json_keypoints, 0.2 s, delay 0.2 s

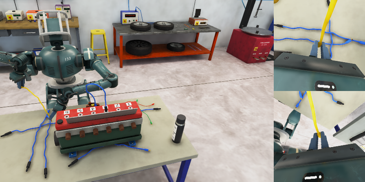R 307 -231 295, -23 -28 -93, 76 -65 1, 11. L 427 -81 105, 14 -64 -76, -97 6 -23, 11. Base. Camera 1485 161 954, -80 26 -54, 28 96 5
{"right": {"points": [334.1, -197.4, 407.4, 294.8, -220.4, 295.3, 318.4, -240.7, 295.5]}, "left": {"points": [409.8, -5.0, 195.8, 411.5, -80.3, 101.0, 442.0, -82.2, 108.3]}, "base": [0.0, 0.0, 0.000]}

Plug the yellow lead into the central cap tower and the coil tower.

{"right": {"points": [342.6, -141.5, 401.8, 327.2, -143.8, 282.4, 341.8, -157.6, 282.5]}, "left": {"points": [394.7, 79.0, 242.4, 406.6, 0.7, 151.7, 426.6, 2.1, 155.4]}, "base": [-0.2, 0.2, 0.000]}
